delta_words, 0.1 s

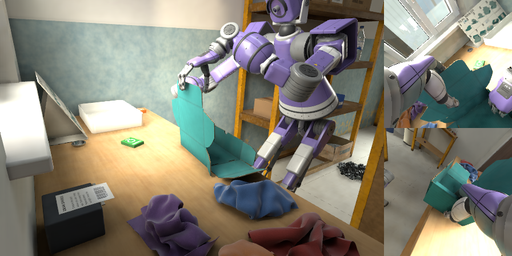R 21 390 1007, 2 100 -4, 48 -5 -87, 4, tips 16 45 122, 21 64 125, 5 64 124, -12 64 121. L 10 152 890, -13 99 -4, 94 14 31, 75, tips 15 -2 124, 21 -92 125, 4 -91 125, -12 -93 121. Base. Camera 1155, 1 33 94, 100 -2 0

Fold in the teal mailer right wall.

R tipaway 0 close 4t499508497i500492498m500498499r500497499 L right 5 up 1 cw 1 tipleft 1t500500500i500500500m500500500r500501500 B500500500
